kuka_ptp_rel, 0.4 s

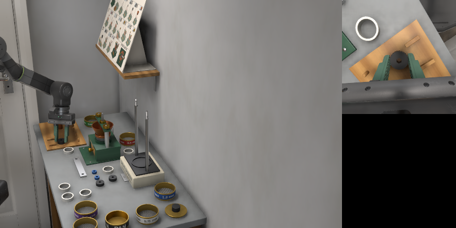R joints 30 33 93 -9 67 150, 369 -293 26, -26 -2 -97, -7 100 0, 34. Torso joints 273. Base. Camera -1303 -1129 989, 89 18 -42, 21 -98 2

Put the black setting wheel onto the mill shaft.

PTP_REL {A1 1.19, A2 -1.80, A3 -2.12, A4 -0.95, A5 3.20, A6 -5.30}
GRIP(0.0)
